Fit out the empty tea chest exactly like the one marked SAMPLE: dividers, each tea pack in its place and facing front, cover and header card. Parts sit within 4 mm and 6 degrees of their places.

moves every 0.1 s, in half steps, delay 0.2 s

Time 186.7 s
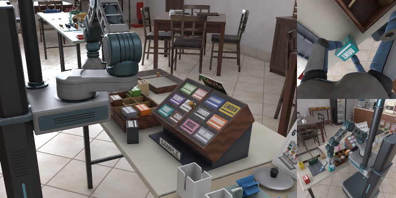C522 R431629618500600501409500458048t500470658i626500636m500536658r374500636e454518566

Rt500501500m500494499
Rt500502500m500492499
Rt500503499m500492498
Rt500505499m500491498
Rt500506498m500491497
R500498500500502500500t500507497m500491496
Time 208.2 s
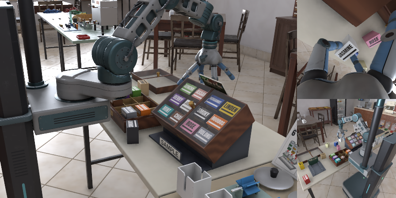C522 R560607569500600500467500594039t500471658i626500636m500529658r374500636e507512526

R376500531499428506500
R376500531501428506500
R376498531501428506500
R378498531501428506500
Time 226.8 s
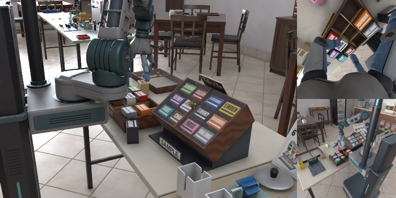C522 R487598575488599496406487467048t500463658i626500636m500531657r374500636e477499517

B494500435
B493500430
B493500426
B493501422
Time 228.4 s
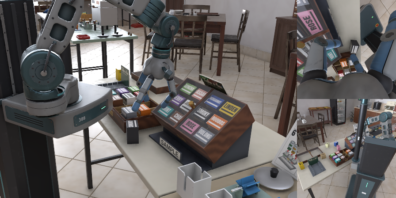C522 R503598501490599507414487550048t500463658i626500636m500531657r374500636e452499470

B497500462
B497500470
R500500502 B498500478
B499500486
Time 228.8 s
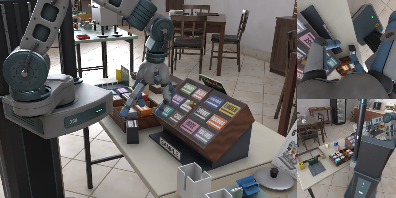C522 R499598486491599509424487564048t500463658i626500636m500531657r374500636e444499465

hold
B494500505
B484500518
B472499531
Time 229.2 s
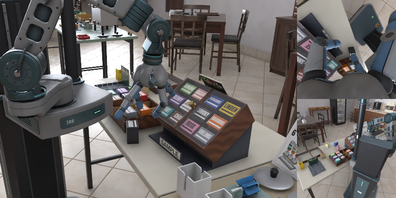C522 R497598482491599509427487567048t500463658i626500636m500531657r374500636e441499464

R499498504 B461499544
B452498552
B445497560
R498500502 B440496565
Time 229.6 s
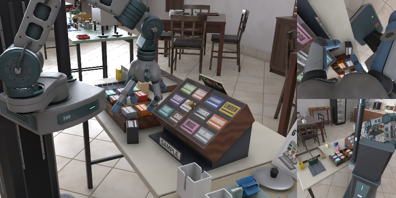C522 R491598498490599509422487561048t500463658i626500636m500531657r374500636e436499474

B438496566
B438496564
B441497561
B446497556
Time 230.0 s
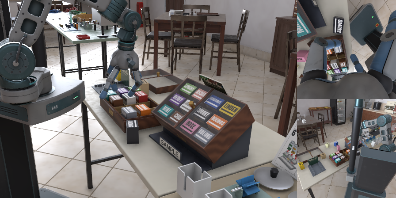C522 R470598531489599506411487544048t500463658i626500636m500531657r374500636e422499497

B454498549
B463498538
B474499526
R502500498 B487499513
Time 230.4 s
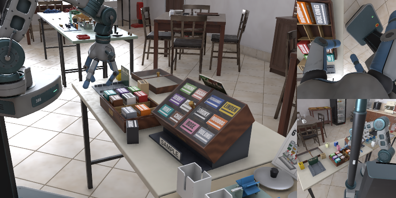C522 R449598555488599504405488529048t500463658i626500636m500531657r374500636e405499515

R503500495 B500500506
B513500513
B527500529
R503502504 B539501545
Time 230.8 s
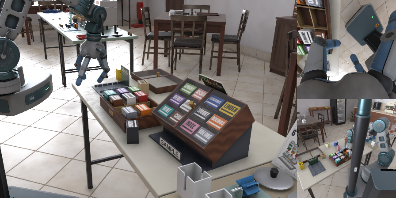C522 R439598563488599503403488522048t500463658i626500636m500531657r374500636e400499519

B548502557
B555503564
B559504566
B559504565
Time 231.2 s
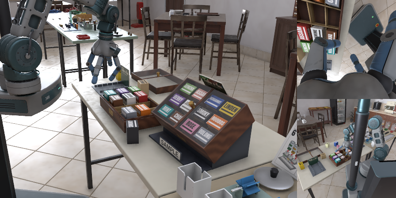C522 R452598572488599502401488511048t500463658i626500636m500531657r374500636e418499523

B556503559
B549502551
B539502541
B526501529
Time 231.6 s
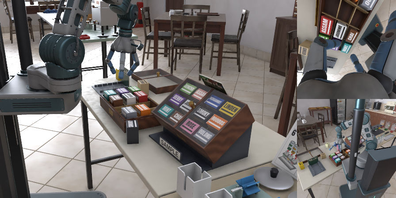C522 R467598587487599500401487493048t500463658i626500636m500531657r374500636e446499534

B513501513
R497498496
hold
hold
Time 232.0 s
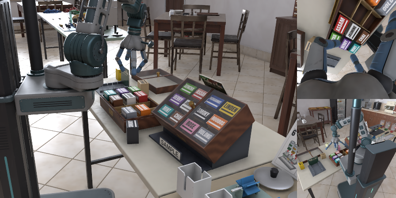C522 R477598598487599498403487482048t500463658i626500636m500531657r374500636e459499542

hold
hold
R497504519500498500500i498500502m500505500r502500502 B500500500
R494508544t500489500m500517500
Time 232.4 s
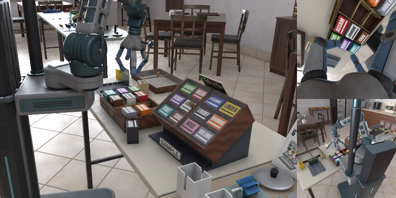C522 R477598597487599498402487482048t500463658i626500636m500531657r374500636e458499541

R489514573502496498500t500488500m500517500
R485516596501492496500
R482518611501492496500
R482522619501492496500
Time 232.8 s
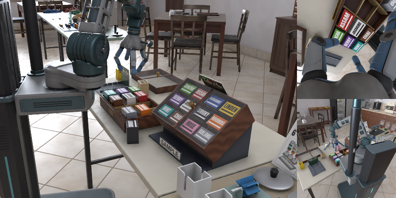C522 R475600606488599499403488481069t500455658i625500637m500543658r376500637e460501548

R482522619503492495500
R482520619503492495500e505544595
R482520619503492495500e501550593
R482522619503490495500
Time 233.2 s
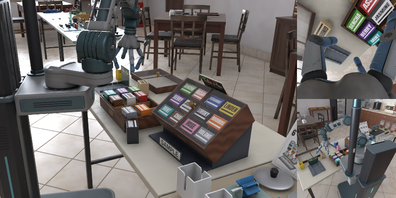C522 R471604631491600498404491474078t500452658i624500638m500548657r376500638e463507569

R482522619503490495500
R482522621503492495500
R482520619503492495500
R482520619503492495500
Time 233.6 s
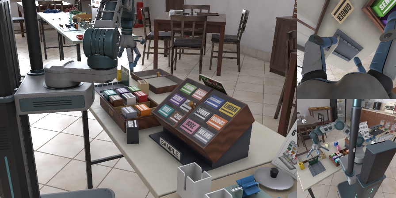C522 R466609656494600498406494468078t500452658i624500638m500548657r376500638e463518590

R482522621503492495500
R484522619503492493500
R484520613503492493500
R485518605503492495500
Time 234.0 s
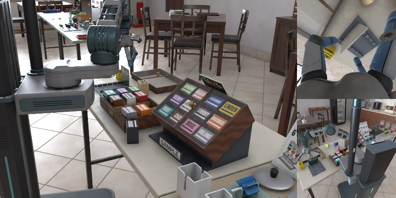C522 R462613679496600499407496463078t500452658i624500638m500548657r376500638e460530613

R488514579
R491508552502496498500e476536547
R498502525e488522521
R501500508
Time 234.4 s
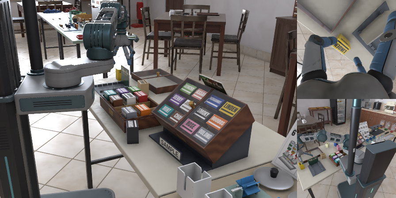C522 R458617702499600499410498457078t500452658i624500638m500548657r376500638e453541633

hold
hold
R500514502
R502530502502502500500
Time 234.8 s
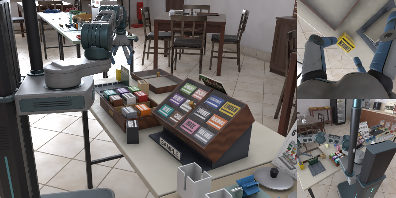C522 R457618707500600499410499456078t500452658i624500638m500548657r376500638e451544636

R502540502
R502540500502500498500
R500536500
R500530500502500500500
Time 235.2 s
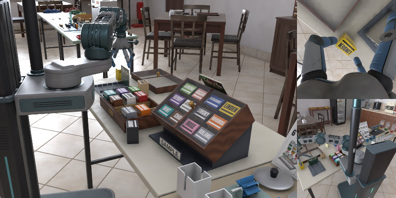C522 R458622707500600500410500457078t500452658i624500638m500548657r376500638e451546636

R500516500
hold
hold
hold
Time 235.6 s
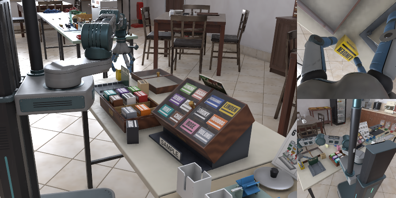C522 R458629707501600501410501457078t500452658i624500638m500548657r376500638e451549636

Rt500510500i502500498m500492500r498500498
hold
Rm500492500
Rt500502500
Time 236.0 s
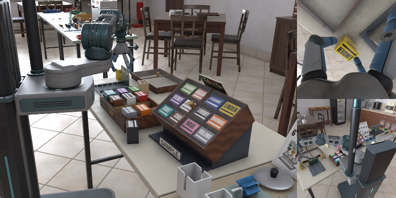C522 R458629707501600501410501457074t500454658i624500637m500547657r376500637e451549636

Rt500501500m500496500
Rt500502500m500494500
Rt500502499m500492499
Rt500503499m500491499
Rt500504499m500491498
Rt500506498
hold
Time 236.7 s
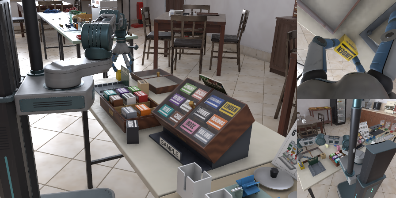C522 R458629707501600501410501457060t500460658i626500636m500538658r374500636e451549636

hold
R500478500
R500452500
R500420500
